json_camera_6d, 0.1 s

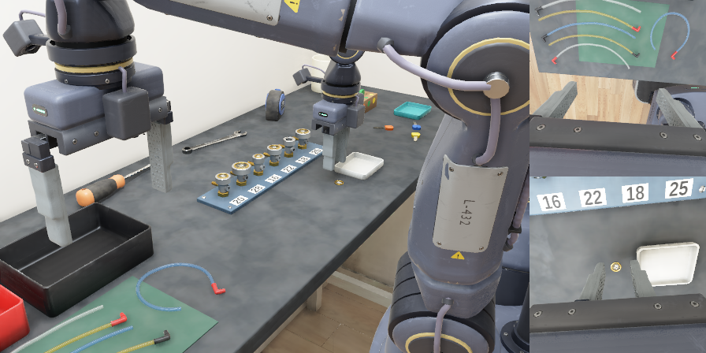R 133 -33 1009, -1 89 45, 59 -36 72, 34. L -141 24 499, 0 90 45, 59 -36 73, 110. Camera 465, 0 -89 -45
{"right": {"position": [0.133, -0.033, 1.009], "rotation": [-0.809, -0.275, 0.520, 0.588, -0.362, 0.724], "gripper": 0.034}, "left": {"position": [-0.141, 0.024, 0.499], "rotation": [-0.811, -0.262, 0.524, 0.586, -0.361, 0.726], "gripper": 0.110}}

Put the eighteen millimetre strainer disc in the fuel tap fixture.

{"right": {"position": [0.136, -0.018, 1.006], "rotation": [-0.809, -0.263, 0.525, 0.588, -0.361, 0.724], "gripper": 0.034}, "left": {"position": [-0.141, 0.024, 0.499], "rotation": [-0.811, -0.263, 0.523, 0.586, -0.360, 0.726], "gripper": 0.110}}
